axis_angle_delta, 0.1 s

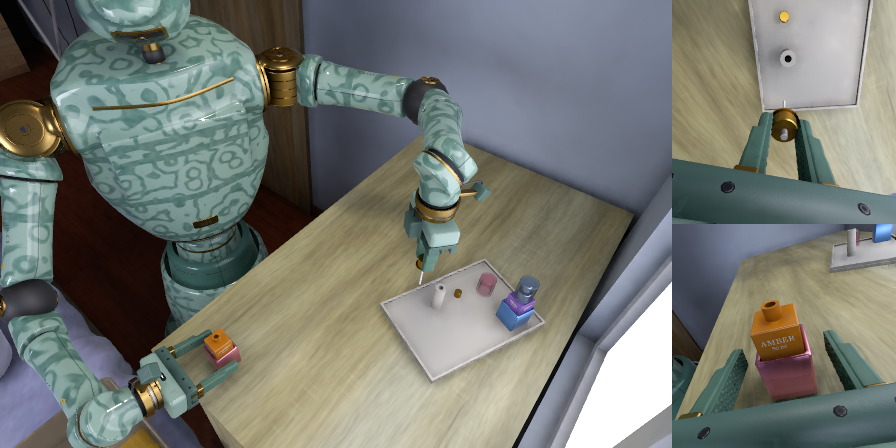R 499 -63 802, -31 93 -21, 95 32 -1, 76. L 566 328 940, 0 1 -100, 96 -28 0, 23. Base. Camera 951 -36 1542, -63 30 -71, 43 90 0

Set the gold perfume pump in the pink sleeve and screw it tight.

right position: -0.3 0.9 -0.3; rotation: -0.27 -0.54 -0.80 0.2
left position: -0.8 -4.6 0.0; rotation: 0.00 0.00 1.00 9.0; gripper: 1.5
base: 0.0 0.0 0.0
